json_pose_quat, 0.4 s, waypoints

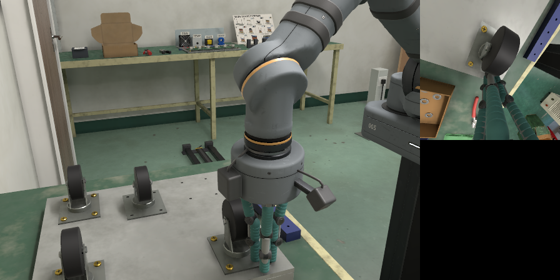R 540 209 826, -5 -9 -99, -35 -93 10, 14. Base. Camera 754 652 1215, -26 -90 -36, -96 29 -2
{"arm": {"position": [0.540, 0.209, 0.826], "rotation": [0.048, 0.983, -0.178, -0.015], "gripper": 0.014}, "base": [0.000, 0.000, 0.000]}

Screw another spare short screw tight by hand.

{"arm": {"position": [0.540, 0.209, 0.827], "rotation": [0.049, 0.979, -0.197, -0.012], "gripper": 0.029}}
